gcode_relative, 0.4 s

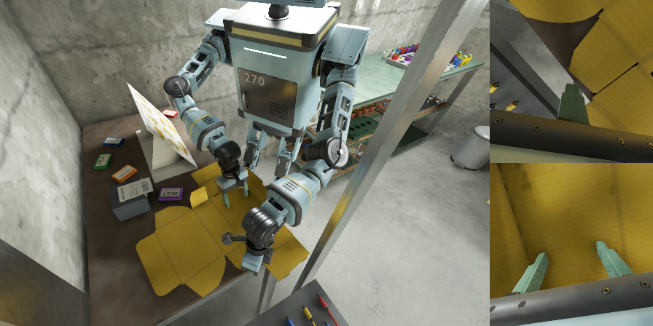R 434 85 17, 7 21 -97, 94 -33 0, 77. L 622 280 16, 12 5 -99, -98 -18 -13, 0. Base. Camera 870 388 719, -62 -38 -69, -54 84 2

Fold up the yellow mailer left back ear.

T1 G91 G1 X0.0 Y0.0 Z0.0 A0.0 B0.0 C0.0 S77.8
T2 G91 G1 X-0.1 Y-0.3 Z-2.8
